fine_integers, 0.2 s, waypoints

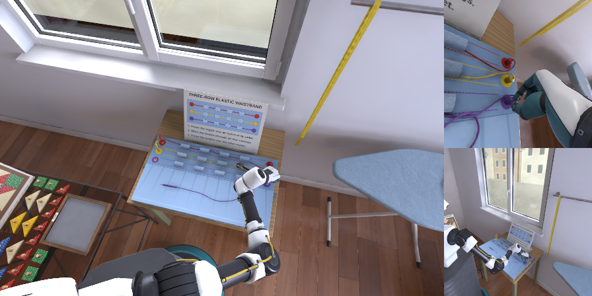R 343 -621 35, -19 -11 -98, 50 -86 0, 0, tips 15 36 123, 16 56 124, 6 44 70, -10 41 62, -21 40 57. Base. Camera 14 -294 1118, 46 -13 -88, -28 -96 -1
34318,-62085,3459,29566,8004,-3290,0,1461,3639,12333,1623,5566,12448,627,4369,6998,-992,4098,6226,-2134,3989,5654,0,0,0

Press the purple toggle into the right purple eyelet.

34334,-62137,4225,29595,8006,-3324,1787,1561,2339,12433,1523,7066,12548,627,4369,7199,-992,4098,6426,-2134,3989,5854,4,-5,0
